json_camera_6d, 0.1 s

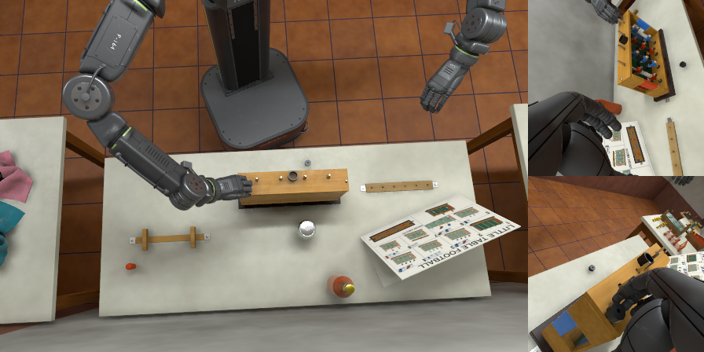R -89 33 1100, 1 21 98, 95 -30 5, 63, tips 13 2 104, 18 77 105, 3 77 105, -11 77 103, -23 78 91. L 445 -203 1020, 21 46 86, 78 -61 13, 50, tips 13 -8 105, 18 -71 105, 3 -71 105, -11 -71 102, -23 -73 92. Base. Camera 1946, 0 -21 -98
{"right": {"position": [-0.089, 0.033, 1.100], "rotation": [-0.308, -0.931, 0.199, 0.951, -0.303, 0.054], "gripper": 0.063, "thumb": [0.013, 0.002, 0.104], "index": [0.018, 0.077, 0.105], "middle": [0.003, 0.077, 0.105], "ring": [-0.011, 0.077, 0.103], "little": [-0.023, 0.078, 0.091]}, "left": {"position": [0.445, -0.203, 1.020], "rotation": [-0.585, -0.647, 0.490, 0.782, -0.609, 0.131], "gripper": 0.050, "thumb": [0.013, -0.008, 0.105], "index": [0.018, -0.071, 0.105], "middle": [0.003, -0.071, 0.105], "ring": [-0.011, -0.071, 0.102], "little": [-0.023, -0.073, 0.092]}, "base": [0.000, 0.000, 0.000]}

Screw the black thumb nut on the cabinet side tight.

{"right": {"position": [-0.094, 0.045, 1.096], "rotation": [-0.307, -0.931, 0.200, 0.952, -0.302, 0.055], "gripper": 0.063, "thumb": [0.013, 0.001, 0.104], "index": [0.018, 0.077, 0.105], "middle": [0.003, 0.077, 0.105], "ring": [-0.011, 0.077, 0.102], "little": [-0.024, 0.078, 0.091]}, "left": {"position": [0.445, -0.204, 1.020], "rotation": [-0.585, -0.646, 0.490, 0.782, -0.609, 0.132], "gripper": 0.051, "thumb": [0.012, -0.008, 0.105], "index": [0.018, -0.071, 0.106], "middle": [0.004, -0.070, 0.105], "ring": [-0.011, -0.071, 0.102], "little": [-0.023, -0.073, 0.092]}, "base": [0.000, 0.000, 0.000]}
